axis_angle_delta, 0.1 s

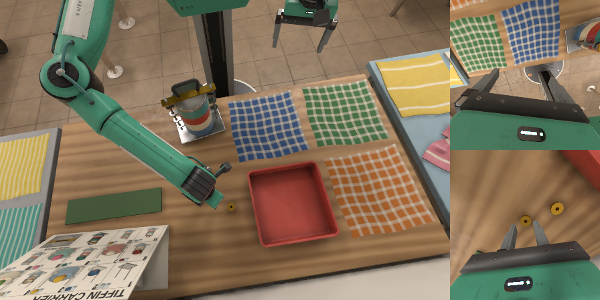R 699 -113 52, 0 0 -100, 71 70 0, 37. L 375 208 330, 0 -1 -100, -36 -93 1, 110. Base. Camera 816 -29 763, -36 -1 -93, 14 99 -6

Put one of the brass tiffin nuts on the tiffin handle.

right position: 0.0 0.2 -1.4; rotation: 0.46 -0.84 -0.29 0.1
left position: 0.0 0.0 0.0
base: 0.0 0.0 0.0
